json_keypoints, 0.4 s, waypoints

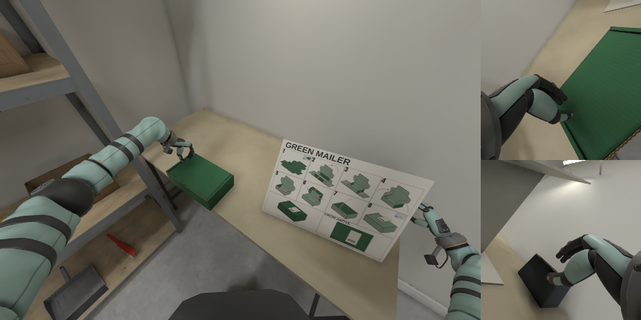R 396 -615 83, 84 15 -53, 52 10 85, 32, tips 13 17 104, 18 62 105, 4 62 105. L 648 204 119, -9 8 -99, -72 69 12, 21, tips 13 -23 105, 18 -55 105, 4 -56 105. Base. Head -3 39. Camera 133 -6 612, 71 -4 -71, -5 -100 0
{"right": {"points": [295.5, -633.3, 145.9, 382.4, -617.7, 60.5, 409.4, -612.7, 104.8], "thumb": [12.7, 16.9, 104.3], "index": [17.5, 61.6, 105.0], "middle": [3.5, 61.6, 104.9]}, "left": {"points": [658.2, 194.6, 237.9, 633.2, 218.3, 121.2, 662.2, 190.5, 116.3], "thumb": [12.6, -22.5, 104.9], "index": [17.7, -55.3, 105.4], "middle": [3.8, -55.9, 105.3]}, "base": [0.0, 0.0, 0.000], "head": [-0.049, 0.679]}

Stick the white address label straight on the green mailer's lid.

{"right": {"points": [348.4, -628.1, 141.8, 434.4, -612.8, 55.4, 462.1, -607.6, 100.0], "thumb": [12.8, 17.0, 104.4], "index": [17.5, 62.0, 105.1], "middle": [3.6, 61.8, 105.0]}, "left": {"points": [658.0, 194.9, 237.8, 633.2, 218.4, 121.1, 661.9, 191.0, 116.3], "index": [17.7, -55.7, 105.4], "middle": [3.8, -55.8, 105.3]}, "base": [0.0, 0.1, 0.000]}
